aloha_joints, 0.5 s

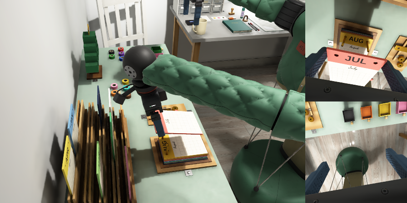R joints 107 52 -78 120 -68 106 -108, 608 -206 314, 0 0 -100, 0 -100 0, 110. L joints 101 36 -97 83 -72 101 -137, 851 199 157, -24 2 -97, -7 -100 0, 104. Torso joints 524. Camera 1006 752 684, -19 -76 -62, -97 24 1
[1.772, 0.634, -1.690, 1.456, -1.254, 1.762, -2.385, 0.95, 1.862, 0.909, -1.364, 2.089, -1.195, 1.849, -1.890, 1.00, 0.524]

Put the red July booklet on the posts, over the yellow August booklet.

[1.707, 0.623, -1.727, 1.439, -1.162, 1.824, -2.385, 0.91, 1.862, 0.909, -1.364, 2.090, -1.195, 1.849, -1.889, 1.00, 0.525]
